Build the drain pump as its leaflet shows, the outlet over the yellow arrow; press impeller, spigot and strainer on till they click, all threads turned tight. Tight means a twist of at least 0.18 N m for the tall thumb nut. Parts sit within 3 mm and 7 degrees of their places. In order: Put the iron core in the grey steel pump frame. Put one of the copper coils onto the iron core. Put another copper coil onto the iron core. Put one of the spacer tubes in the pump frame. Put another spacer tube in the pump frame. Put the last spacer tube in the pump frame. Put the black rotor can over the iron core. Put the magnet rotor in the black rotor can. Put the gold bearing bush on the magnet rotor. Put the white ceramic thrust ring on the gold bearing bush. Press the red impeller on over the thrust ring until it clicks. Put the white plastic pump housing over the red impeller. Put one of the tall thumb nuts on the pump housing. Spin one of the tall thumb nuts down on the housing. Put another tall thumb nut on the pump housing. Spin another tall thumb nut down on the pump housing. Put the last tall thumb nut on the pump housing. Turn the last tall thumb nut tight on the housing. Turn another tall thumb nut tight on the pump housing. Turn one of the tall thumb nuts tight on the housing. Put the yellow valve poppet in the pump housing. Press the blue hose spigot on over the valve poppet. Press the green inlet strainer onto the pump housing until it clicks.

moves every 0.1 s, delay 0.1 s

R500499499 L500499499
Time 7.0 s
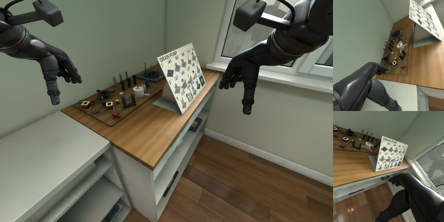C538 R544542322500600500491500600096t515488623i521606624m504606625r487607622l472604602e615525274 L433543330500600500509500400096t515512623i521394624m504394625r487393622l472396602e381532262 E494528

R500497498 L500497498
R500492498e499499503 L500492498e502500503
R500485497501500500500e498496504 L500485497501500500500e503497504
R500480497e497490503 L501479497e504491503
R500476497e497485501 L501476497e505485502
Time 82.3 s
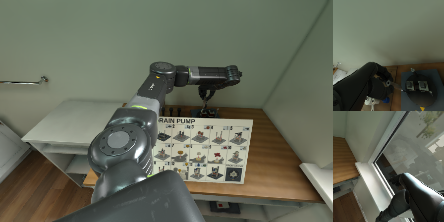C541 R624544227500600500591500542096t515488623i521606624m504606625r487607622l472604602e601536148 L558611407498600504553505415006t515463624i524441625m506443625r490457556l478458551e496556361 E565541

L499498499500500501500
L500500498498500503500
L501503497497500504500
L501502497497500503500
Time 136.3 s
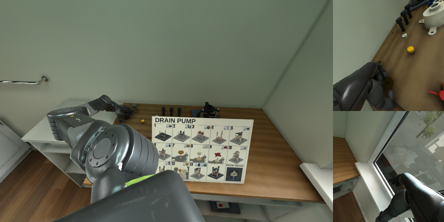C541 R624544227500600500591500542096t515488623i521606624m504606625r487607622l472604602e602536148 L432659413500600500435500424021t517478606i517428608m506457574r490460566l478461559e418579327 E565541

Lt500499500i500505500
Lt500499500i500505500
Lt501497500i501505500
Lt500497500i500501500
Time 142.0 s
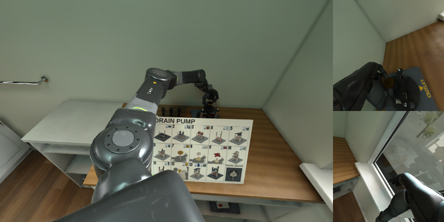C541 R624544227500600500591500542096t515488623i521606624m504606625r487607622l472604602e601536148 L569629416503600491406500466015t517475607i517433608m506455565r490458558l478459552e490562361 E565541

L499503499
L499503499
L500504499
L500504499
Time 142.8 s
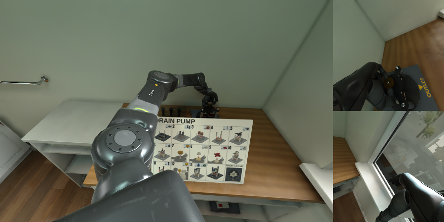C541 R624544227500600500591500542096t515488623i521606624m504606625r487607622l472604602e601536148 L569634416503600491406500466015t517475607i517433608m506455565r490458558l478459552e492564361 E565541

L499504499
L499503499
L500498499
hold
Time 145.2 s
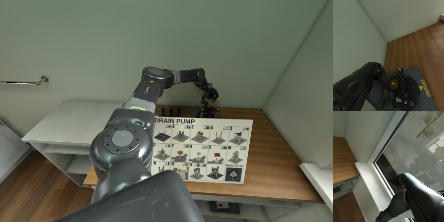C541 R624544227500600500591500542096t515488623i521606624m504606625r487607622l472604602e600536148 L564625416503600492409499459026t516481607i516425607m506457574r490460566l479460559e483559362 E565541

L454502498501482501500
L452508498501481501500
L452508498501480501500
L452507499501480501500
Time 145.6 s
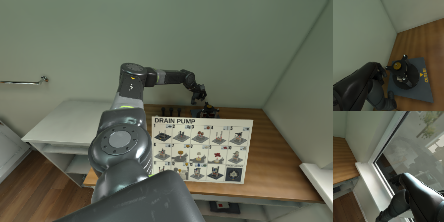C541 R624544227500600500591500542096t515488623i521606624m504606625r487607622l472604602e601536148 L546628416503600494422499437026t516481607i516425607m506457574r490460566l479460559e465557361 E565541

L451507499501480501500
L451508499500481502500
L451509498500481502500
L452508499501480502500
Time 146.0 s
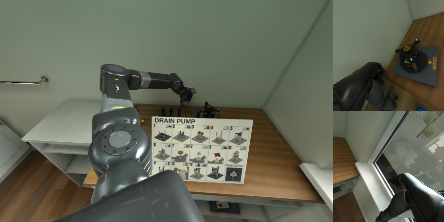C541 R624544227500600500591500542096t515488623i521606624m504606625r487607622l472604602e601536148 L527631416503600496441498419026t516481607i516425607m506457574r490460566l479460559e450556356 E565541

L452508499501480501500
L452508499501480501500e474501486
Re501502502 L452508499500481502500e475502486
L452508499501480502500e478503485
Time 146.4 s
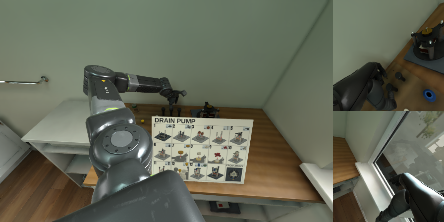C541 R624543227500600500591500542096t515488623i521606624m504606625r487607622l472604602e601535148 L510634416502600498462499407026t516481607i516425607m506457574r490460566l479460559e442555352 E565541

L453507500501480501500
L454510499501481501500
L455511499501481502500
L464520499500485502500
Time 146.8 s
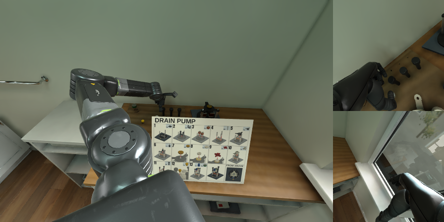C541 R624544227500600500591500542096t515488623i521606624m504606625r487607622l472604602e601536148 L489639416501600500491500400026t516481607i516425607m506457574r490460566l479460559e432556346 E565541

L476530499500490501500
L488535499
L496531500
L501520500
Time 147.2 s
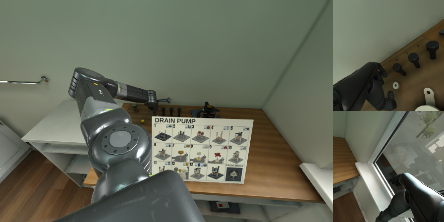C541 R624544227500600500591500542096t515488623i521606624m504606625r487607622l472604602e602536148 L482651416500600500500500400026t516481607i516425607m506457574r490460566l479460559e436556349 E565541

hold
hold
hold
hold
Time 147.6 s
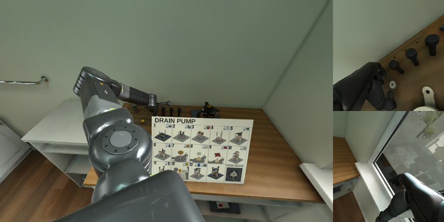C541 R624544227500600500591500542096t515488623i521606624m504606625r487607622l472604602e601536148 L483654416500600500500500400026t516481607i516425607m506456574r490460566l479460559e437556350 E565541

hold
L501500500
L502500500
hold
hold
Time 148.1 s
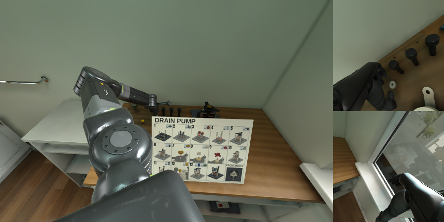C541 R624544227500600500591500542096t515488623i521606624m504606625r487607622l472604602e601536148 L483654417500600500500500400026t516481607i516425607m506456574r490460566l479460559e437556350 E565541

hold
L500505499
L500512499t500497499i500503499m500500499r500500499
L500515499t500498500i500502500m500500501r500500501e514499510
L501512500m499500500r499500500
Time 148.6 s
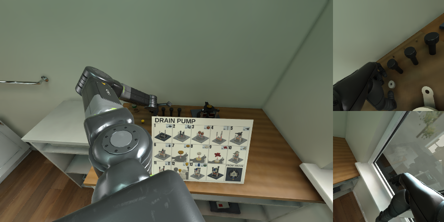C541 R624544227500600500591500542096t515488623i521606624m504606625r487607622l472604602e602536148 L483657417500600499500499400024t516480606i517426607m506456574r490460565l479460559e441556352 E565541

L500507499t500497499i500503499m500500497r500499498l500500498
Lt500501500i500501500m500499500r499500500l500501500
Lt500499500i500502500m500500499r500500499
L500499499t501501500i500498501m500500502r500500502
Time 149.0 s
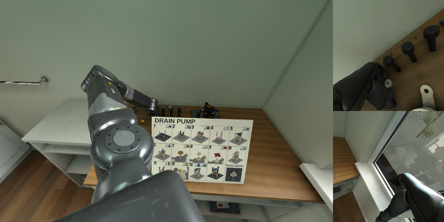C541 R624544227500600500591500542096t515488623i521606624m504606625r487607622l472604602e601536148 L483660417500600500500500400021t516479606i517429607m506456573r490460565l479461558e442557353 E565541

Ll500500501
Lr500500501
Lt500498500i500502501
Lt500495500i500504501
Li500504501
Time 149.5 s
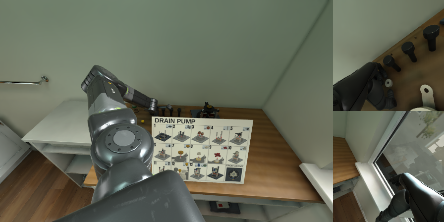C541 R624544227500600500591500542096t515488623i521606624m504606625r487607622l472604602e601536148 L483660417500600500500500400021t517478606i517429607m506456574r490460566l478461560e443557353 E565541

Lt500496500i500505500
Li500505500
Lt500498500
Lt500498500i500504500
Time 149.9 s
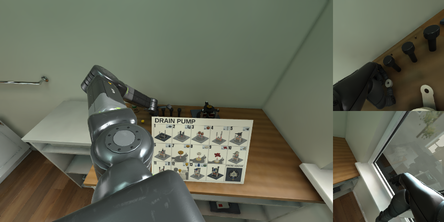C541 R624544227500600500591500542096t515488623i521606624m504606625r487607622l472604602e601536148 L483660417500600500500500400012t517473606i518435607m506456574r490460566l478461560e443557353 E565541

Lt500497500i500504501
Lt500497500i500504501
Lt501500500i500500501
Lt501499499i501502499m500500499r500500499l500500499
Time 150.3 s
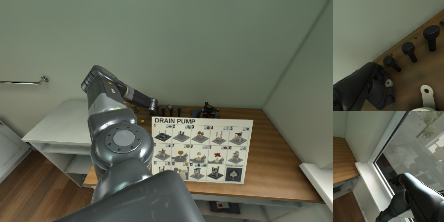C541 R624544227500600500591500542096t515488623i521606624m504606625r487607622l472604602e601536148 L483660417500600500500500400009t517471607i518437608m506456574r490460566l478461560e442557353 E565541

Lt501497498i501503498m500500497r500500497l501500497
hold
Lt500497499i500504499m500500497r500500497l501499497
Lm500500497r500500497l501499497
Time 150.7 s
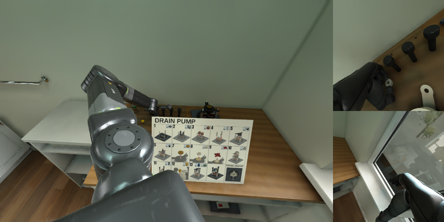C541 R624544227500600500591500542096t515488623i521606624m504606625r487607622l472604602e601536148 L483660417500600500500500400008t518470606i518438607m506456571r490460563l479461557e443557353 E565541

Lm500500497
Lm500500497r500500497l500500498
hold
L500491500m500500497r500499498l500499498
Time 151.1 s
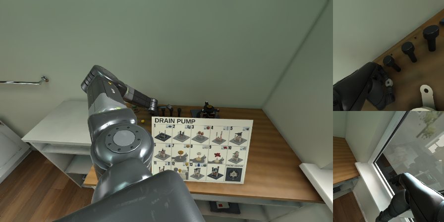C541 R624544227500600500591500542096t515488623i521606624m504606625r487607622l472604602e601536148 L483660417500600500500500400008t518469606i518438607m506456568r490460560l479460554e443557353 E565541

L500475500
L502458500m500499498r500499499l500499499
L504448498t499500500i500503499m500499500r500499500
L514449498m500500501l500500501
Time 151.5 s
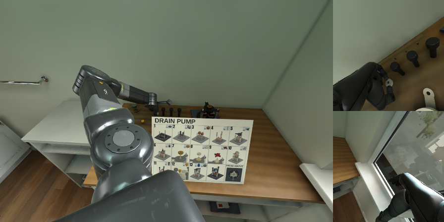C541 R624544227500600500591500542096t515488623i521606624m504606625r487607622l472604602e601536148 L483647417500600500500500400008t518469606i518437608m506455565r490459559l479459553e435554348 E565541

L529457498i501504498
L544471499t500498499
L553482499t500497499i501505498
L556488499t500498499i500504499
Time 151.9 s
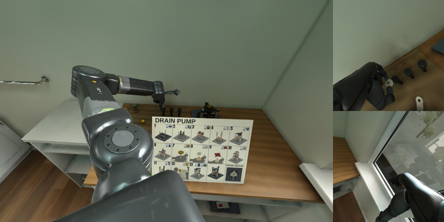C541 R624544227500600500591500542096t515488623i521606624m504606625r487607622l472604602e602536148 L495635416500600500500500400008t517470607i518438607m506456566r490458559l479459553e435554348 E565541

L557490499m500500501
L557490498r500500501l500500501
L556490498
L555490498
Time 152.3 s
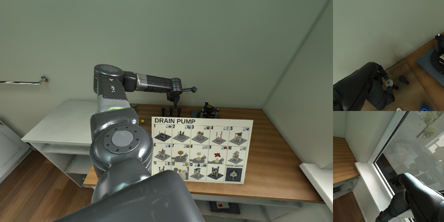C541 R624544227500600500591500542096t515488623i521606624m504606625r487607622l472604602e601536148 L517631416500600499500499400008t517470607i518438608m506456567r490458559l478459554e448556356 E565541

L556489498
L556489498
L556489498501500500500e549501509
L556490498e551498506
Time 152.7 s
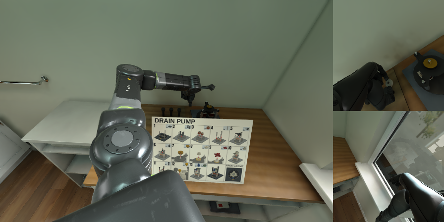C541 R624544227500600500591500542096t515488623i521606624m504606625r487607622l472604602e601536148 L539627415500600499500499400008t517470607i518438608m506456567r490458560l478459554e465558361 E565541

L555490497
L553490497
L549491497
L537498498
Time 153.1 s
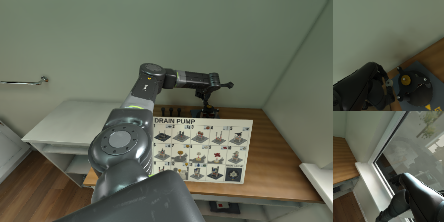C541 R624544227500600500591500542096t515488623i521606624m504606625r487607622l472604602e601536148 L563624415500600500500500400008t517470607i518438608m506456567r490458560l478459554e490558362 E565541

L521509498
L507513499
L501508499
hold
